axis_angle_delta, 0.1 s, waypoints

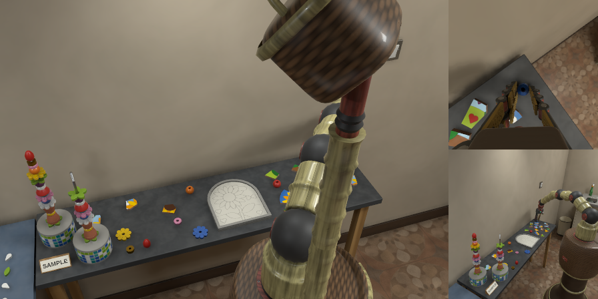R -39 -851 765, 1 -21 -98, -100 -2 0, 29. Base. Camera -21 705 2047, 24 -73 -64, -95 -30 -1

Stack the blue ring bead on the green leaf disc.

position: 0.5 0.2 1.0; rotation: 0.00 1.00 -0.03 0.5; gripper: 1.9
base: 0.0 0.0 0.0
